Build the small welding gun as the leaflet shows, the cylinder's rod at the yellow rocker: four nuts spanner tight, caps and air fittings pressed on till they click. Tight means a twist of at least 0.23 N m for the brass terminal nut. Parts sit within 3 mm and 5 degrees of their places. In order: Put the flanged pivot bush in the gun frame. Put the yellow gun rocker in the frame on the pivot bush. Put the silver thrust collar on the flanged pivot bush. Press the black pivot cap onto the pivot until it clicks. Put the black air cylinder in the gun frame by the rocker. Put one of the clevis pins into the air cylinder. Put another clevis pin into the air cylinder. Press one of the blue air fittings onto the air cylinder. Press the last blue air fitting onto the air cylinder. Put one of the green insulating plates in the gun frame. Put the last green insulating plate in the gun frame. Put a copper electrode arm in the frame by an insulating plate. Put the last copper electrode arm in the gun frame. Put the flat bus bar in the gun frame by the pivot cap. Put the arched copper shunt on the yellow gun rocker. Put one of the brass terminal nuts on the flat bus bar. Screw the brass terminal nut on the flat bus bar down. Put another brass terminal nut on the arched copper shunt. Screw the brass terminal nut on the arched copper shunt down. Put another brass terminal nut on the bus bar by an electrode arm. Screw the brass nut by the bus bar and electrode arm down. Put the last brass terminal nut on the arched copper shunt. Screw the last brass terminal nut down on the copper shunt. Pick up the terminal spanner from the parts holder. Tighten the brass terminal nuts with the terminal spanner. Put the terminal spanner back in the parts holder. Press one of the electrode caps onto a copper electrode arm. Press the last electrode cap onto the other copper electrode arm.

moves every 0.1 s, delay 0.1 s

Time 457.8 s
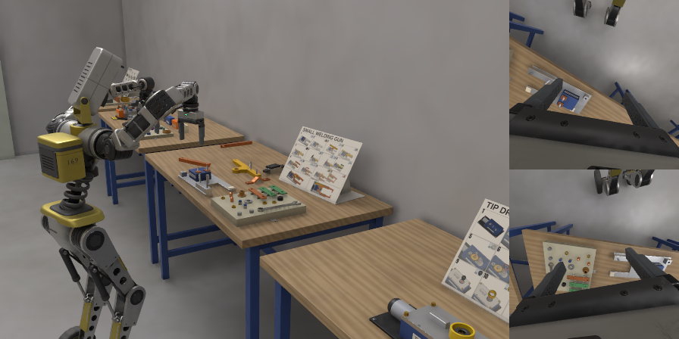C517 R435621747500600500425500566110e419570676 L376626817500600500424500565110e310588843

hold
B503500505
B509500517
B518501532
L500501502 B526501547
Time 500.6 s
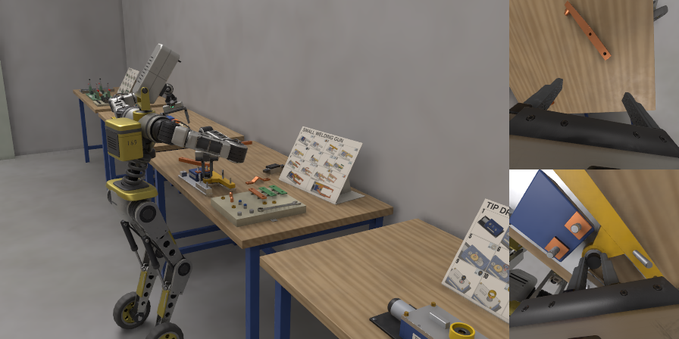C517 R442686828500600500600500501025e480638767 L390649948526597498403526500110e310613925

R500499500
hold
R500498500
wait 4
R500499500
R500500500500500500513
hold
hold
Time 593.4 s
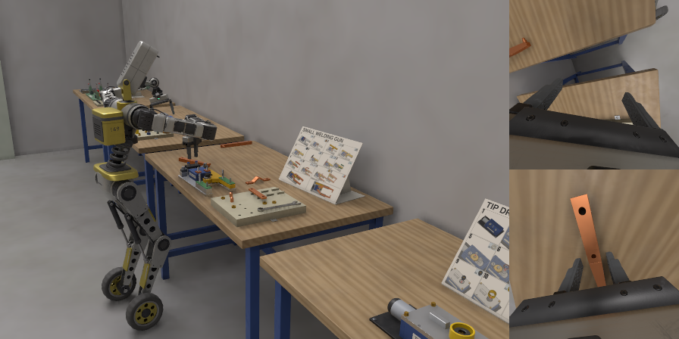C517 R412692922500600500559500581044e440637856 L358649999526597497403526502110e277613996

R500519499
R500512500
hold
R500500500
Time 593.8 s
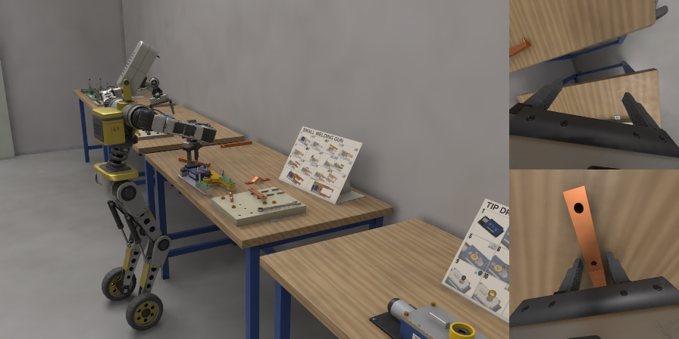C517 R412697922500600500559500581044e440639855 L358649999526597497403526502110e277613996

R500500500500500500460
R500500500500500500460
R500500500500500500462
hold
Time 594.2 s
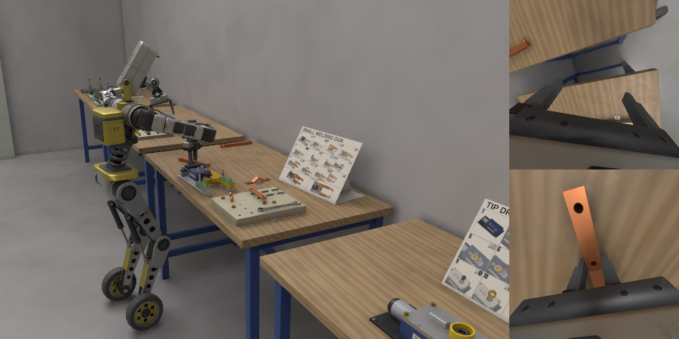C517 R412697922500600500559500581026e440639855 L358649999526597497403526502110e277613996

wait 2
R502487493500501500500
R506475485
R511468474501502500500
R514468462500504500500
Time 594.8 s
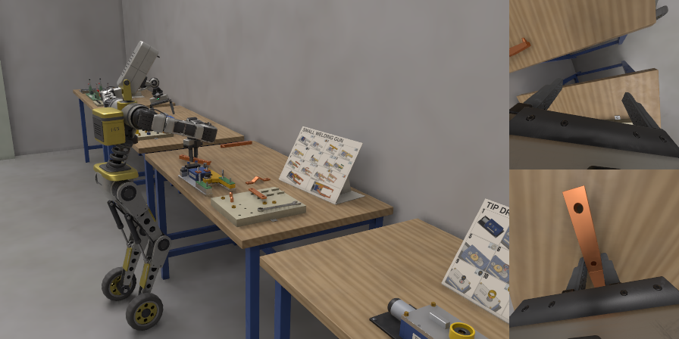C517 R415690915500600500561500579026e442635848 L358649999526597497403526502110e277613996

R516470456500504500500
R517473455500504499500
R517477455500504499500
R517479454500504500500
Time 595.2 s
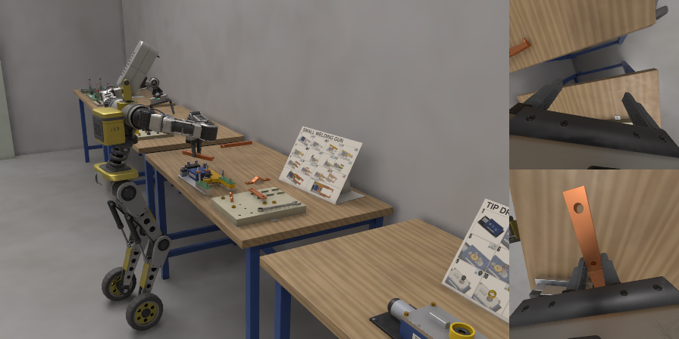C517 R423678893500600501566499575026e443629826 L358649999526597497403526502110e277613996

R518482453500505500500
R518485452499505499500
R517488452499504500500
R517490451500504500500
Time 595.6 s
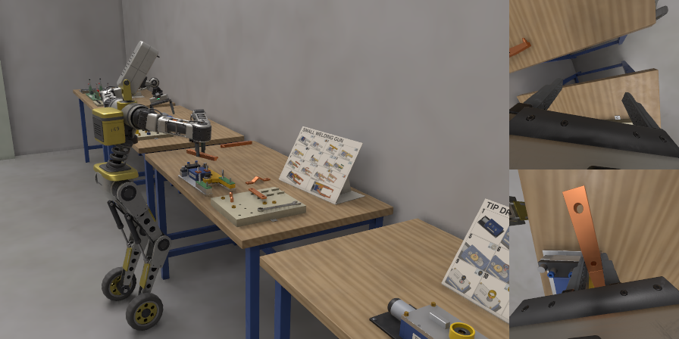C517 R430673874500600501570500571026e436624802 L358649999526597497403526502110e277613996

R516492450500505499500
R515494450499505499500
R514495450499505500500
R512496449500505500500
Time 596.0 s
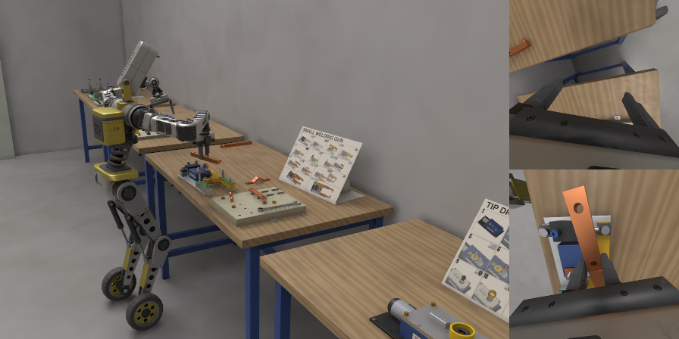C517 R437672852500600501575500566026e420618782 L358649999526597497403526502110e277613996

R510496449500505500500e456488468
R508497448499505500500e456492473
R507497449499504500500
R506497449499504499500
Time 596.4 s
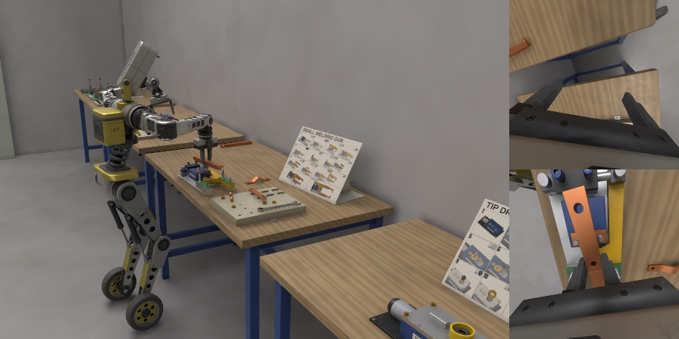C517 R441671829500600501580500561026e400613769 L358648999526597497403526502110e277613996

R505497448499505499500
R505497448500505500500
R506497449500505500500
R505498450499505500500e476498496
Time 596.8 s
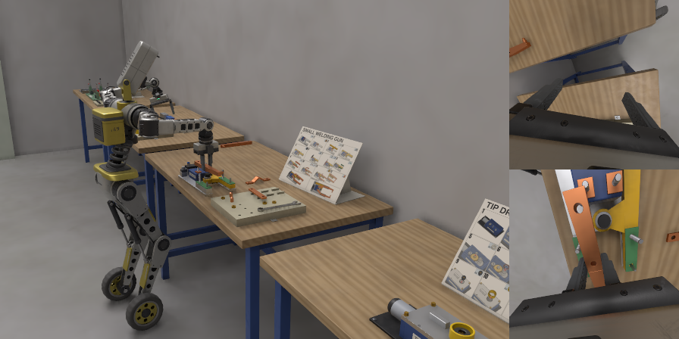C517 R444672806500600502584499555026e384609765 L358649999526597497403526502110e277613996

R504502460499504500500
R503505473
R502503486
R501500495
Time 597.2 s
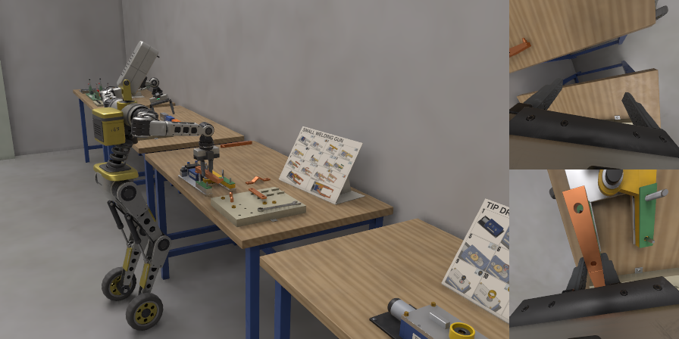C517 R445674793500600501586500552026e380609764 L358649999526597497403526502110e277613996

R500498499500501499500
hold
hold
hold
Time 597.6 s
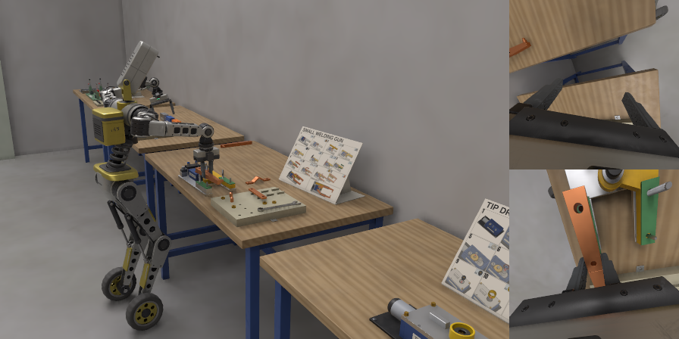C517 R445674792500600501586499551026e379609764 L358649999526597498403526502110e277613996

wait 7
R499502501499500500500
R499507502
R499509501
R500507500
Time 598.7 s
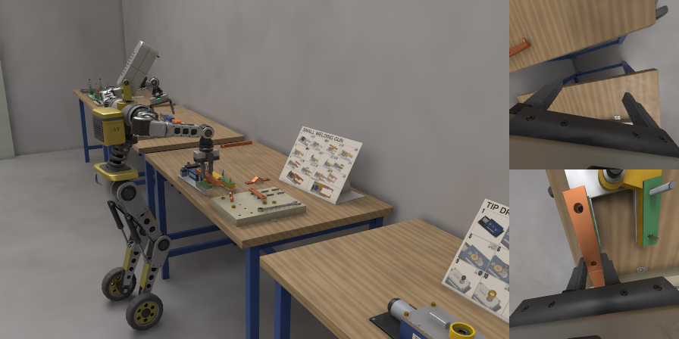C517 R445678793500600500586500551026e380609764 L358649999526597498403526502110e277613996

R500503500
hold
hold
hold
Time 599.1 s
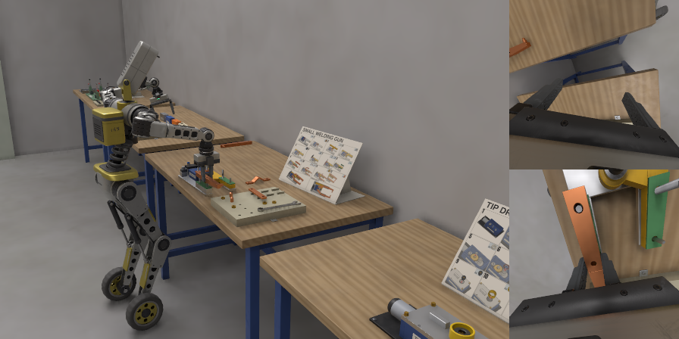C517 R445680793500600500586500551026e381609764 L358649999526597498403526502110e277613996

hold
R500504500
R500511500
R499513501
R499511501
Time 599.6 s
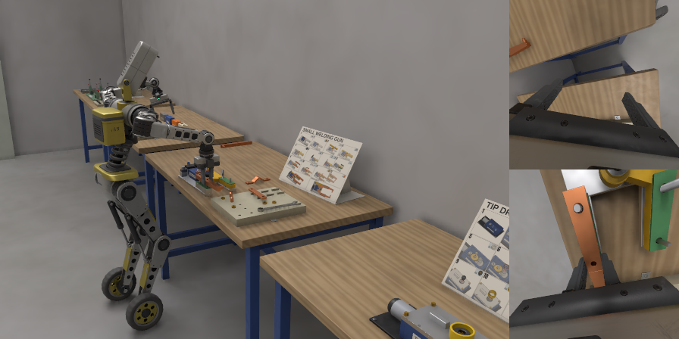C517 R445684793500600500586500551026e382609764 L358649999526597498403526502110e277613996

R500506500e502505500
Re501504500
hold
hold
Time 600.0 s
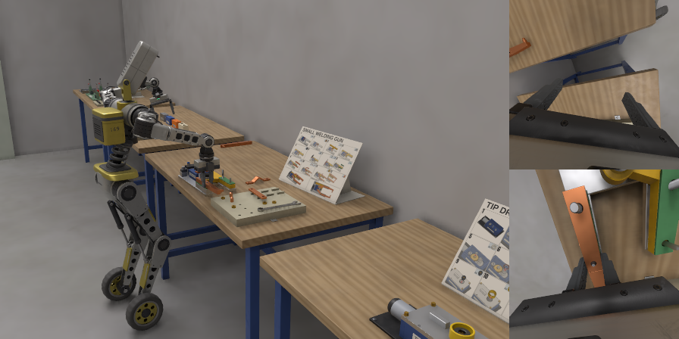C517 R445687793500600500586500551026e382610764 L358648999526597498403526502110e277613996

R499500500500500500512
hold
hold
hold
R500498500
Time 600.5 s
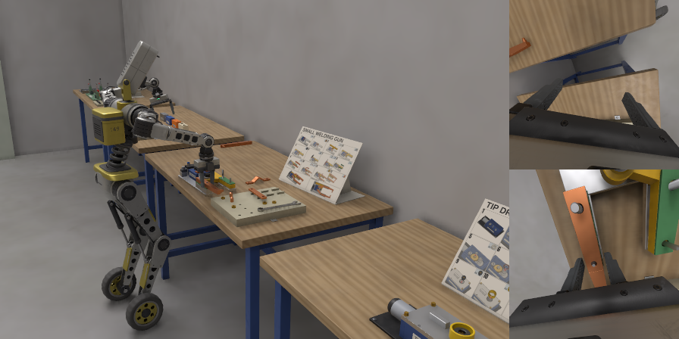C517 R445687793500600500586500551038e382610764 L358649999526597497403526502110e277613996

R500486500
R500474500
R500468500
R500470500
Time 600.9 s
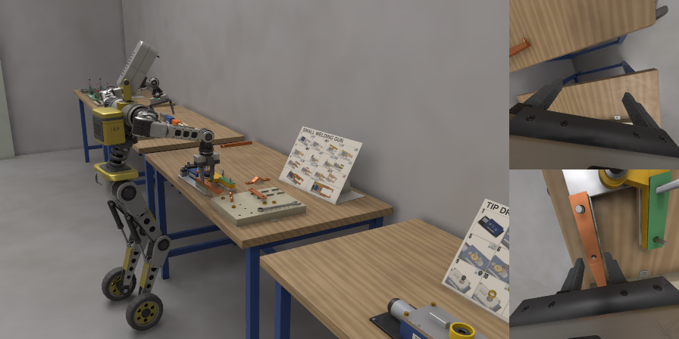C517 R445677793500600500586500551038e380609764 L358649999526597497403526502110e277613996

R500482500e499503500
R500494500e500503500
hold
hold
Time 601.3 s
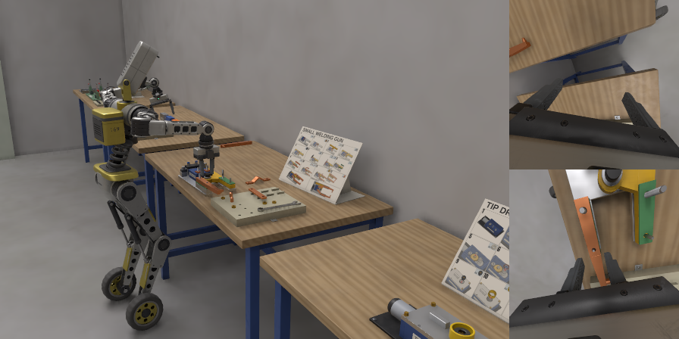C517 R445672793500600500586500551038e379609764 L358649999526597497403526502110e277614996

hold
hold
R500501500
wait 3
B500500502
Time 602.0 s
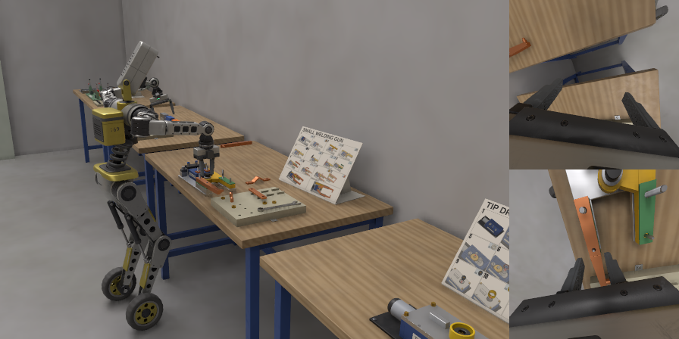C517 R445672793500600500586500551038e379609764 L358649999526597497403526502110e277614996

B500500507
B500500514
B500500521
R501500500 L499500500 B500500528
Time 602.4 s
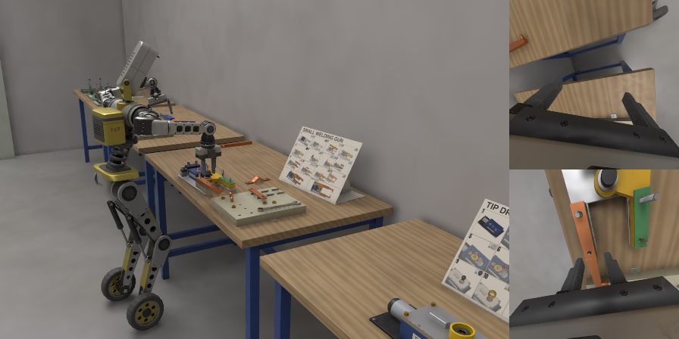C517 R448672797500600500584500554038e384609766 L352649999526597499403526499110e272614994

B500500535
B500500542
R500500501 B500500548
B500500553
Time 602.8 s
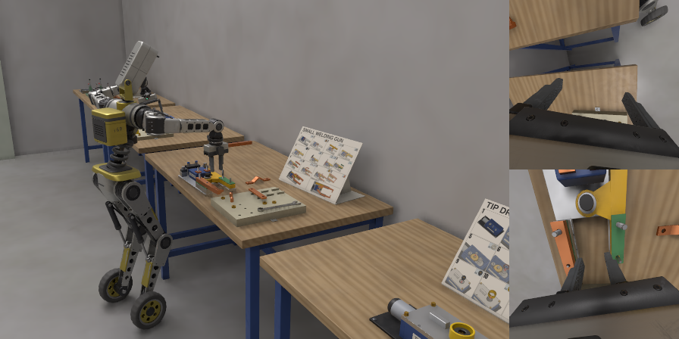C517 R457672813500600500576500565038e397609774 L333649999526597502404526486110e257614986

R500500501500499500500 L499500500 B500500558
B500500564
B500500568
B500500572
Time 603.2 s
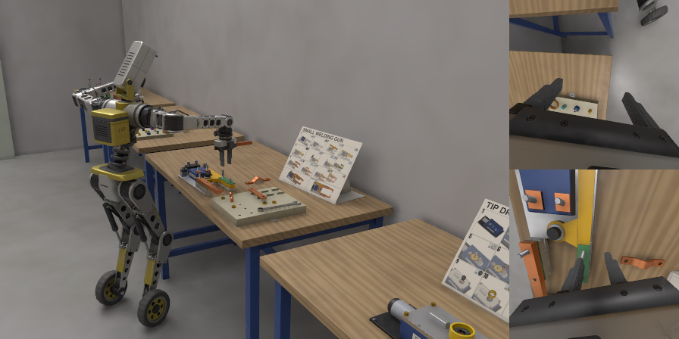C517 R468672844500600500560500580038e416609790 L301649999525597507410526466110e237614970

B500500575
B500500578
L499500500 B500500580
B500500581
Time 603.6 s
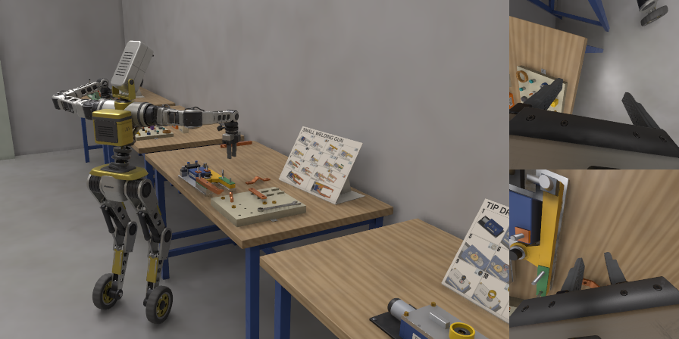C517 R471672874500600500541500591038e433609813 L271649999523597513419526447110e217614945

B500500581
B500500581
B500500581
B500500580
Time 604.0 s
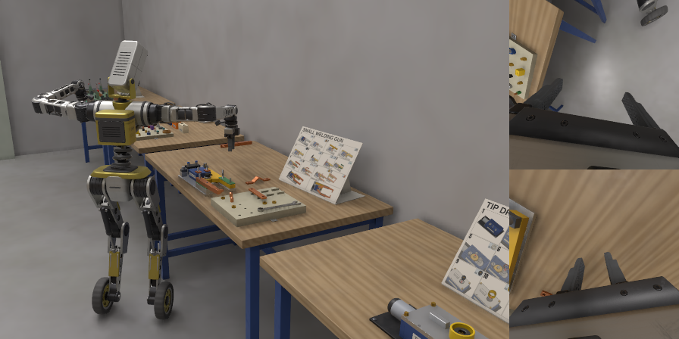C517 R466672910500600500517500599038e445609842 L240649989519597518435526429110e202614915

B500500578
B500500576
B500500573
B500500568
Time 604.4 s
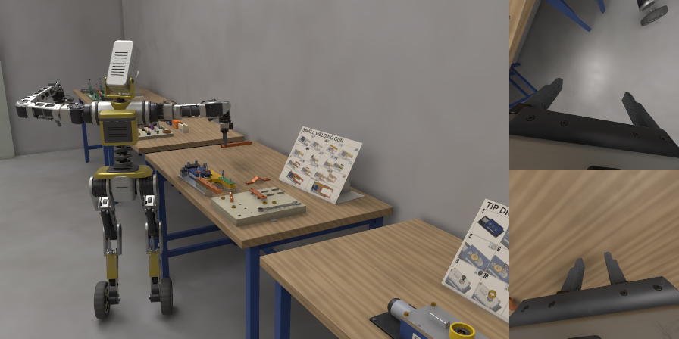C517 R454672942500600500493500600038e450609871 L215649966514597522454526415110e196614885

B500500564
L500500501 B500500559
B500500554
B500500549
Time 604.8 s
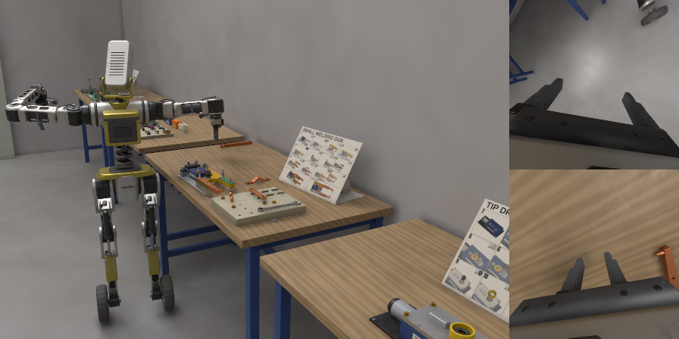C517 R439672964500600500475500597038e448609893 L200649944510597524470526408110e197614861

L501500500 B500500543
B500500536
R501500499 B500500529
L500500501 B500500522
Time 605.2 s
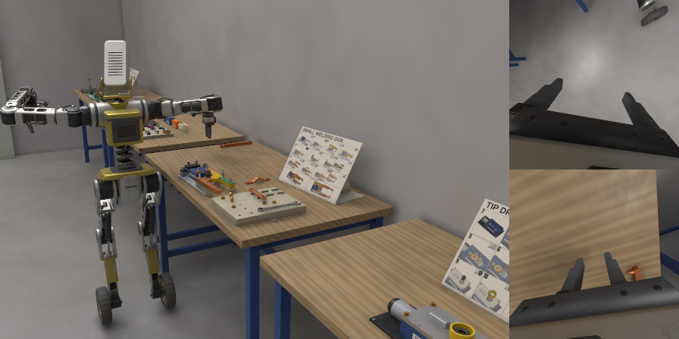C517 R428672976500600500464500593038e445609907 L193649928507597525481526405110e199614846

B500500515
R501500500500501500500 L501500501 B500500508
hold
hold
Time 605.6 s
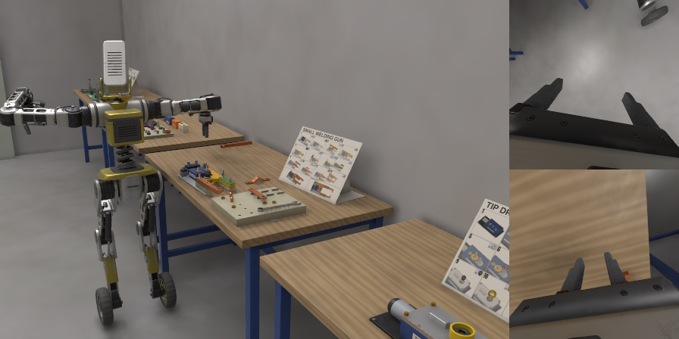C517 R425672979500600500462500592038e444609910 L192649925506597525484526405110e200614842

hold
hold
R508498509500499500500
R517498520
R525506530500498500500
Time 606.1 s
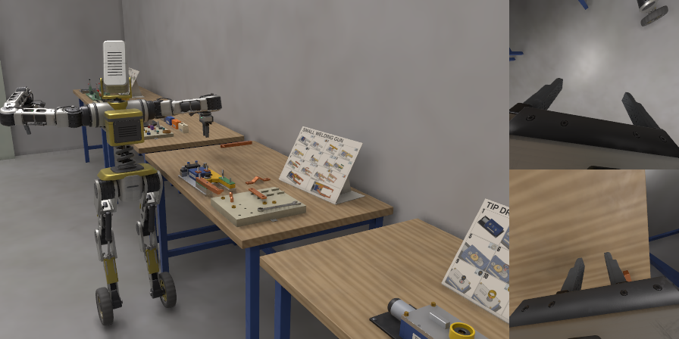C517 R428672982500600500461500592038e444609913 L192649925506597525484526405110e200614842

R531514536500497500500
R533518538500497500500
R534518539500497499505
R534518539501497499500
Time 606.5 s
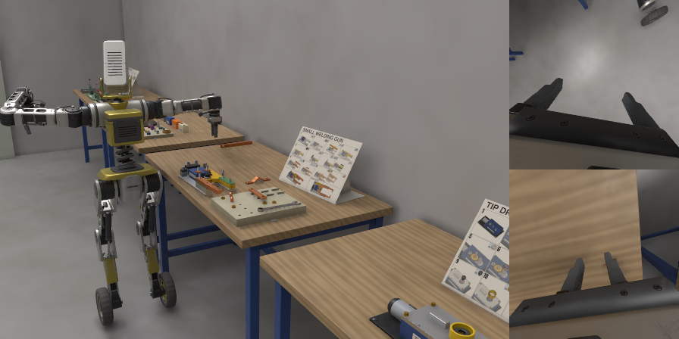C517 R441678998499600499458500591038e442612929 L192649925506597525484526405110e200614842

R533517538501497499500
R530515535501497499500
R525513529500498499500
R515508517
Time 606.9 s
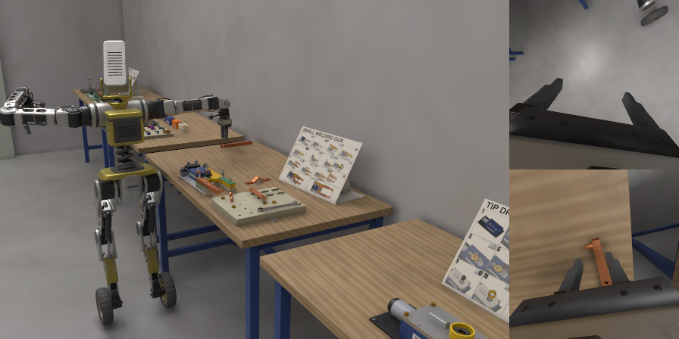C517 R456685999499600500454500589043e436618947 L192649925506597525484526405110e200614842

hold
hold
R501500500
hold
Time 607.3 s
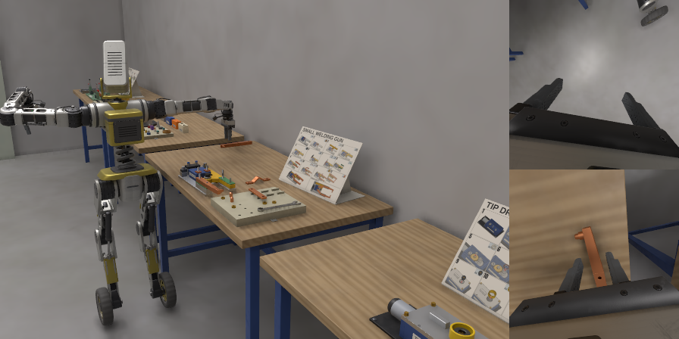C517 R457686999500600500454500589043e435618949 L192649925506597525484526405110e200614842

hold
hold
R500511499
R501521499
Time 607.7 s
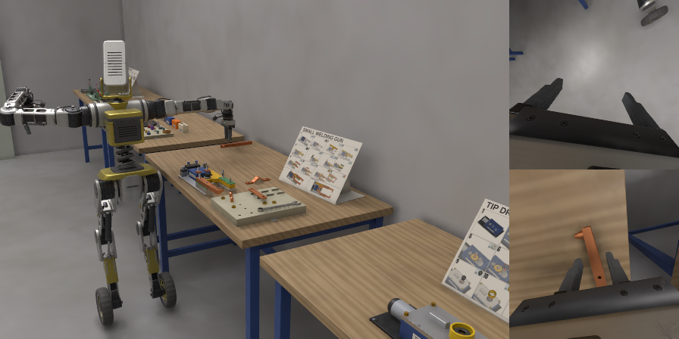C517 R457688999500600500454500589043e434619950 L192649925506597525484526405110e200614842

R501525500501501500500
R500524500
R500515500500500500500
hold
